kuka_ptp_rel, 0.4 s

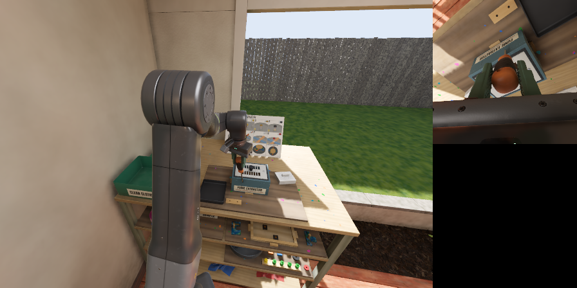R joints 39 30 80 -5 61 -154, 420 -394 1106, 7 -15 -99, 89 45 0, 34. Torso joints 512. Camera -88 -40 1577, 77 -37 -52, -43 -90 0

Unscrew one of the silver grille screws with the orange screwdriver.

PTP_REL {A1 -0.23, A2 -2.50, A3 -2.20, A4 -1.68, A5 1.35, A6 8.70}
GRIP(27.2)
